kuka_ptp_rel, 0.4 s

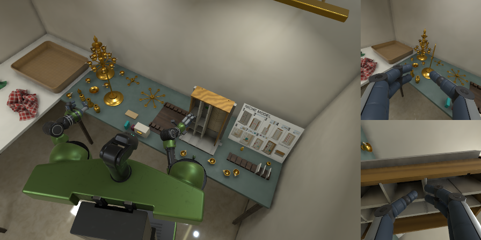R joints -19 5 108 -43 -77 50, 646 -222 1051, 81 -57 9, -7 5 100, 13, tips 0 -15 145, 12 15 147, -12 14 146. L joints 49 11 141 70 -97 76, 501 437 1221, 91 25 -35, 26 -97 0, 34, tips 0 26 145, 12 -25 147, -12 -25 146. Torso joints 633. Base. Camera -217 -183 2276, 56 2 -83, 14 -99 6

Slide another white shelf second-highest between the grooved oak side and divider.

R: PTP_REL {A1 4.45, A2 -8.25, A3 8.62, A4 8.06, A5 3.64, A6 1.27}
R: GRIP(12.4)
R: SET_index({index_x 0.0, index_y 0.5, index_z 1.1})
L: PTP_REL {A1 0.15, A2 -0.05, A3 0.17, A4 0.16, A5 -0.06, A6 0.06}
L: GRIP(33.6)
